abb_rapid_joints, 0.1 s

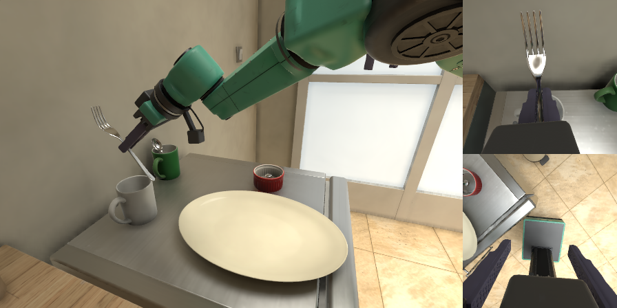R joints 131 7 -91 85 131 -97 80, 386 63 330, 0 0 -100, 0 -100 0, 80. L joints 4 111 -32 92 55 -35 79, 470 681 195, 49 59 -64, 76 -65 -1, 7. Torso joints 766. Camera -35 650 375, 84 -34 -42, -39 -92 -3
T_ROB_R: MoveAbsJ [131.5,7.2,-90.8,85.0,130.8,-97.4,80.3], vmax, fine, tool0;
T_ROB_R: g_MoveTo 80.0;
T_ROB_L: MoveAbsJ [4.1,111.2,-32.0,91.6,55.1,-35.4,79.1], vmax, fine, tool0;
T_ROB_L: g_MoveTo 6.6;
Set_torso [766.3];

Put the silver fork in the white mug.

T_ROB_R: MoveAbsJ [131.5,7.3,-90.8,85.1,130.9,-97.5,80.3], vmax, fine, tool0;
T_ROB_L: MoveAbsJ [1.9,103.1,-27.0,84.7,40.5,-34.2,84.1], vmax, fine, tool0;
T_ROB_L: g_MoveTo 0.0;
